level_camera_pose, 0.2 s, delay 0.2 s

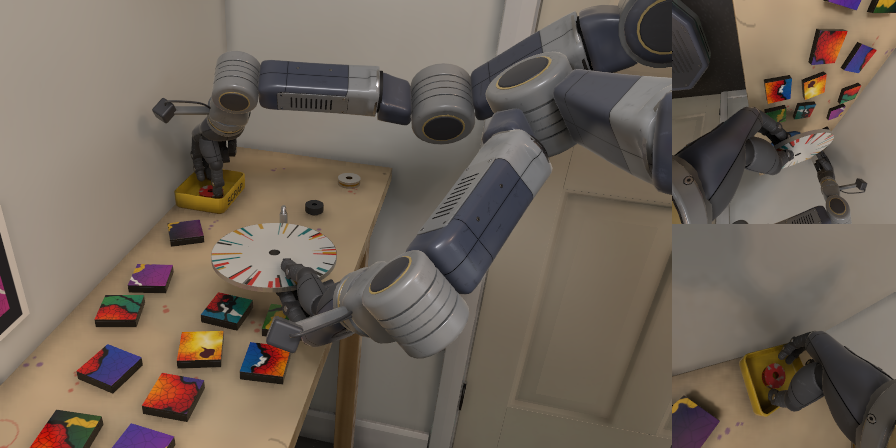R -196 494 963, 0 100 0, -46 0 89, 50, tips 15 14 124, 24 79 126, 7 79 126, -10 40 63, -22 40 55. L -37 418 587, -48 -5 88, 3 -100 -5, 0, tips 15 -39 124, 24 -53 126, 6 -53 125, -10 -43 56, -22 -42 51. Camera 529, 2 51 86, 100 -4 0
R451624491500600500454500589050t500500500i500500500m500500500r500500500l500500500 L491605397452495588503400495000t500500500i500500500m500500500r500500500l500500500

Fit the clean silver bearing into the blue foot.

R464616495500600500444500583054t500498500i500503500m500503500r500500502l501500504 L491604397452494588503400495000t509454468i493525485m498524485r500501501
